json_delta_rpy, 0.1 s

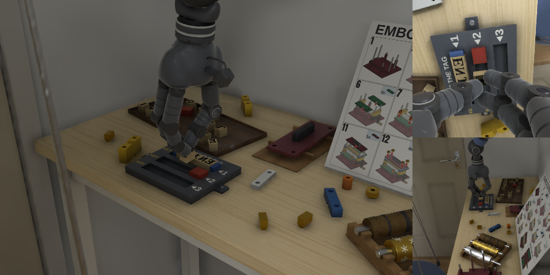R 532 -114 73, 5 13 -99, -82 57 3, 0, tips 0 -9 176, 15 12 179, -15 5 177. Base. Camera -155 -378 423, 86 28 -43, 31 -95 -2

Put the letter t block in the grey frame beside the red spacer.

{}
